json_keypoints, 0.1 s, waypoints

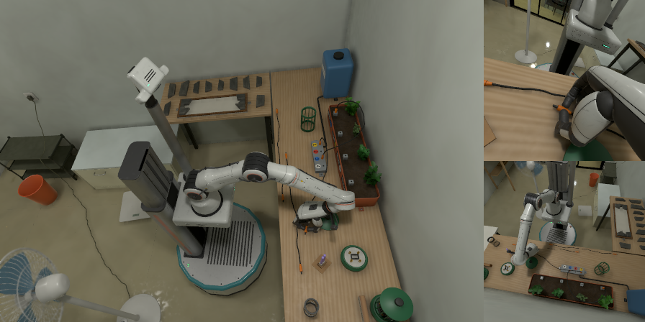R 566 -96 3, -6 -23 -97, -97 25 0, 0, tips 25 53 154, 26 78 156, 9 62 98, -14 57 87, -30 57 78. Base. Camera 503 -638 1402, -18 55 -81, 98 10 -14
{"arm": {"points": [573.2, -68.4, 119.6, 576.0, -98.1, 3.0, 556.6, -93.1, 2.9], "thumb": [25.1, 53.1, 153.7], "index": [26.1, 78.4, 155.7], "middle": [9.5, 61.9, 97.7], "ring": [-13.7, 56.7, 87.3], "little": [-29.8, 56.7, 78.2]}, "base": [0.0, 0.0, 0.000]}

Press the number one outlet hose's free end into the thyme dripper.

{"arm": {"points": [573.0, -68.4, 139.0, 575.7, -98.2, 22.4, 556.3, -93.1, 22.4], "thumb": [28.0, 76.8, 140.6], "index": [31.1, 55.6, 141.6], "middle": [9.5, 61.9, 91.1], "ring": [-14.6, 58.1, 81.0], "little": [-30.1, 58.3, 73.4]}, "base": [0.1, 0.2, 0.000]}
